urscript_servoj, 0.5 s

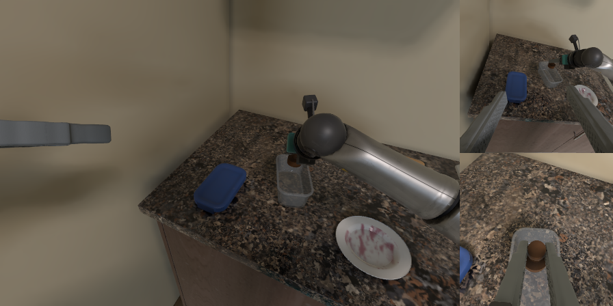R joints 29 55 -31 115 -157 84 62, 495 -333 1032, 65 -31 -69, -44 -90 -1, 22. L joints 43 51 -6 143 -92 77 38, 340 70 1258, 49 -74 -46, -67 -66 35, 80. Torso joints 333. Camera 92 -26 1396, 76 -24 -61, -30 -95 0
servoj([0.5135, 0.9645, -0.5373, 2.0118, -2.7441, 1.4603, 1.0880]) # right
rq_move(185) # right
servoj([0.7461, 0.8968, -0.1062, 2.4920, -1.5987, 1.3475, 0.6648]) # left
rq_move(0) # left
set_torso([0.333])

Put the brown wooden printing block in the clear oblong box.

servoj([0.4795, 0.9682, -0.5420, 2.0200, -2.7667, 1.4409, 1.1087]) # right
rq_move(255) # right
servoj([0.7463, 0.8973, -0.1065, 2.4921, -1.5997, 1.3474, 0.6651]) # left
